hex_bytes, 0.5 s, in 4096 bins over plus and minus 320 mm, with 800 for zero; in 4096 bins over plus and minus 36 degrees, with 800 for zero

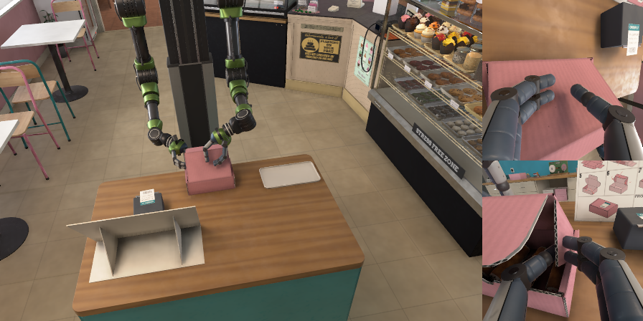R -300 1020 1287, 42 21 -88, -90 0 -43, 0, tips 0 -8 146, 12 7 145, -12 8 146. L -173 972 1248, -42 85 -30, -89 -45 -3, 20, tips 0 19 146, 12 -18 147, -12 -18 147. Base. Camera 1123, -3 62 79, 100 4 0

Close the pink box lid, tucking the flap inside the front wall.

800800800800800800C4B8007808038008868078008788028027FF801800800800D73800800800800800800800800800800800800
